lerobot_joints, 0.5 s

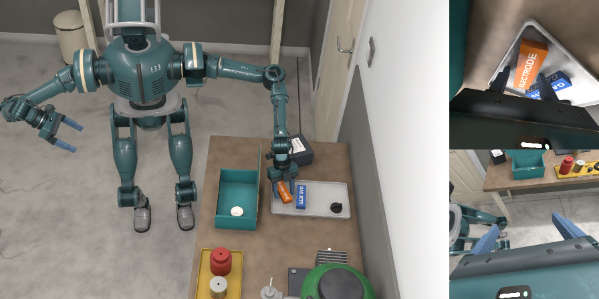R joints 31 66 -1 117 -60 86 -44, 375 -237 282, 14 78 -60, 99 -10 10, 110. L joints 83 75 -102 83 81 -52 24, 504 520 20, 35 8 -93, -20 98 1, 56. Torso joints 352. Base. Camera 1681 133 1547, -68 9 -73, 12 99 1
{"right_j1.pos": 30.9, "right_j2.pos": 66.1, "right_j3.pos": -1.3, "right_j4.pos": 117.3, "right_j5.pos": -59.7, "right_j6.pos": 86.1, "right_j7.pos": -43.6, "right_grip.pos": 100, "left_j1.pos": 83.3, "left_j2.pos": 75.1, "left_j3.pos": -102.3, "left_j4.pos": 83.0, "left_j5.pos": 81.5, "left_j6.pos": -51.8, "left_j7.pos": 24.0, "left_grip.pos": 51, "t1.pos": 352.2, "forward.pos": 0.0, "left.pos": 0.0, "turn_left.pos": 0.0}

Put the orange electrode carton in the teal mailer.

{"right_j1.pos": 30.9, "right_j2.pos": 66.1, "right_j3.pos": -1.3, "right_j4.pos": 117.3, "right_j5.pos": -59.7, "right_j6.pos": 86.1, "right_j7.pos": -43.6, "right_grip.pos": 100, "left_j1.pos": 83.3, "left_j2.pos": 75.1, "left_j3.pos": -102.3, "left_j4.pos": 82.9, "left_j5.pos": 81.5, "left_j6.pos": -51.8, "left_j7.pos": 23.9, "left_grip.pos": 42, "t1.pos": 352.2, "forward.pos": -0.1, "left.pos": 0.1, "turn_left.pos": 0.0}
